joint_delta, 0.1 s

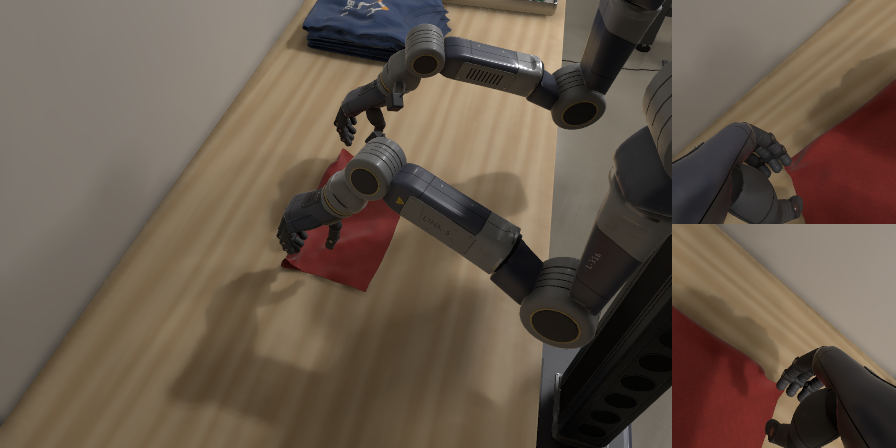R joints 15 13 -31 95 -3 -72 16, 506 -133 73, -3 0 -100, 100 1 -3, 35, tips 15 22 124, 21 72 125, 4 72 125, -13 72 122, -27 74 110. L joints 10 13 -23 94 -3 -72 13, 509 138 73, -4 0 -100, -100 2 4, 35, tips 15 -22 125, 21 -72 125, 4 -72 125, -12 -72 122, -27 -74 109. Torso joints 681. Base. Camera 280 662 778, 22 -61 -76, -95 -31 -3

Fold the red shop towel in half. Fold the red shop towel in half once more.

R517406501568466531472501t500499500i500500500m500500500r500500500l500500500 L506420498560480533479501t500501500i500500500m500500500r500500500l500500500 B500500500
